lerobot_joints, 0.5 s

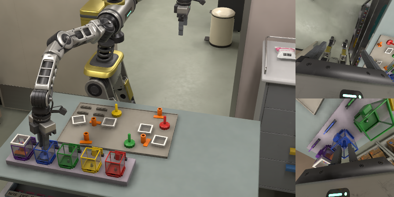R joints 52 113 -104 44 -46 66 -139, -6 -797 97, -5 -9 -99, 87 -50 0, 20. L joints 121 3 -95 78 -59 94 -106, 400 -53 307, 0 0 -100, 0 -100 0, 110. Torso joints 458. Base. Camera 676 -1867 1123, -20 80 -56, 97 24 0
{"right_j1.pos": 51.9, "right_j2.pos": 112.9, "right_j3.pos": -104.1, "right_j4.pos": 43.8, "right_j5.pos": -45.6, "right_j6.pos": 65.5, "right_j7.pos": -138.9, "right_grip.pos": 18, "left_j1.pos": 121.2, "left_j2.pos": 3.1, "left_j3.pos": -94.6, "left_j4.pos": 77.7, "left_j5.pos": -59.0, "left_j6.pos": 94.1, "left_j7.pos": -105.6, "left_grip.pos": 100, "t1.pos": 458.2, "forward.pos": 0.0, "left.pos": 0.0, "turn_left.pos": 0.0}

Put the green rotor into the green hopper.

{"right_j1.pos": 42.7, "right_j2.pos": 118.1, "right_j3.pos": -92.0, "right_j4.pos": 54.6, "right_j5.pos": -48.9, "right_j6.pos": 66.2, "right_j7.pos": -130.5, "right_grip.pos": 18, "left_j1.pos": 121.2, "left_j2.pos": 3.1, "left_j3.pos": -94.7, "left_j4.pos": 77.6, "left_j5.pos": -59.0, "left_j6.pos": 94.1, "left_j7.pos": -105.7, "left_grip.pos": 100, "t1.pos": 458.1, "forward.pos": 0.0, "left.pos": 0.0, "turn_left.pos": 0.0}
